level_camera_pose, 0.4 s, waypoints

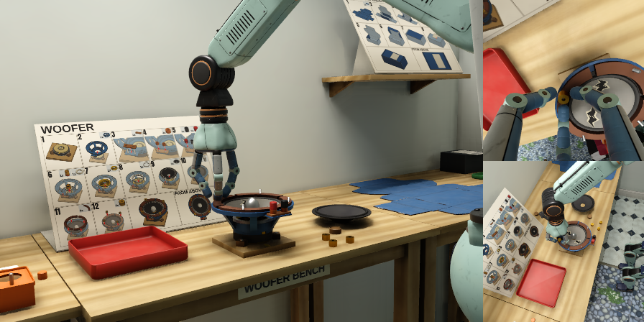R -59 207 1038, 0 100 0, 93 0 -37, 24, tips 0 -20 147, 17 10 147, -17 10 147. Base. Camera 321, 0 14 99, 100 3 0
R485552509500600500593500463024t500500500i500500500m500500500 B500500500

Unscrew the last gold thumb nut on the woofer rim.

R485552509500600501593500462012t500506500i495497500m505497500
